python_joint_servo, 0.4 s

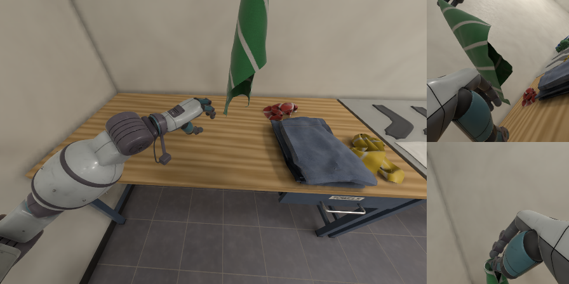R joints 139 56 -71 109 88 -36 74, 718 -67 1456, 19 87 -45, 90 2 43, 0, tips 21 47 153, 32 63 155, 5 58 153. L joints 57 48 -28 137 33 -46 19, 655 76 1007, 60 -34 -73, -51 54 -67, 46, tips 21 -25 154, 30 -91 154, 6 -91 155. Torso joints 374. Base. Head 5 45. Camera 236 7 1326, 70 6 -71, 9 -100 0
right.servo_j([2.429, 0.986, -1.242, 1.909, 1.527, -0.631, 1.295])
right.gripper.move(0.000)
right.move_thumb(0.021, 0.047, 0.153)
right.move_index(0.032, 0.063, 0.155)
right.move_middle(0.005, 0.058, 0.153)
left.servo_j([0.997, 0.832, -0.480, 2.397, 0.584, -0.795, 0.336])
left.gripper.move(0.046)
left.move_thumb(0.021, -0.025, 0.154)
left.move_index(0.030, -0.091, 0.154)
left.move_middle(0.006, -0.091, 0.155)
torso.move(0.374)
base.move(0.000, 0.000, 0.000)
head.move(0.087, 0.785)

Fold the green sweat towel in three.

right.servo_j([2.434, 0.980, -1.236, 1.901, 1.534, -0.639, 1.291])
right.gripper.move(0.001)
right.move_thumb(0.025, 0.078, 0.140)
right.move_index(0.029, 0.044, 0.145)
right.move_middle(0.007, 0.051, 0.149)
left.servo_j([1.036, 0.841, -0.549, 2.415, 0.492, -0.765, 0.197])
left.move_thumb(0.021, -0.024, 0.153)
left.move_middle(0.006, -0.090, 0.155)
